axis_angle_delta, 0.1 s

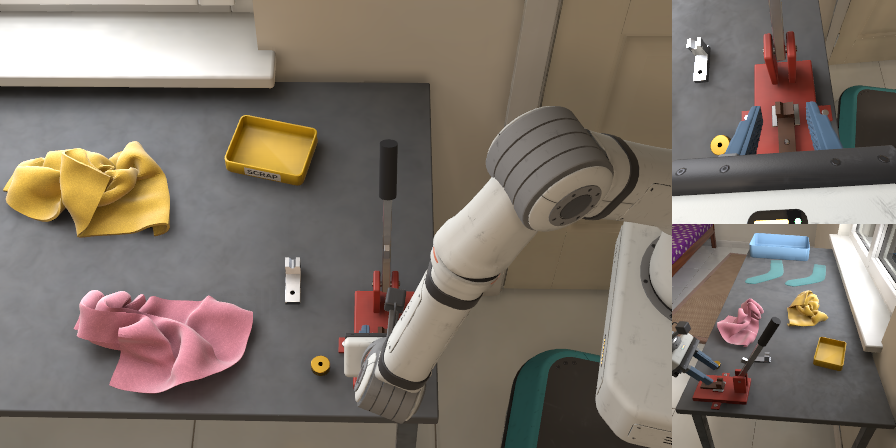R 460 142 77, 16 -68 -72, -97 -23 0, 46. Camera 325 853 1426, 15 -54 -83, -97 -24 -2

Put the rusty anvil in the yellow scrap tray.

position: 0.2 -1.0 -2.0; rotation: -0.01 0.02 -1.00 0.5; gripper: 3.7
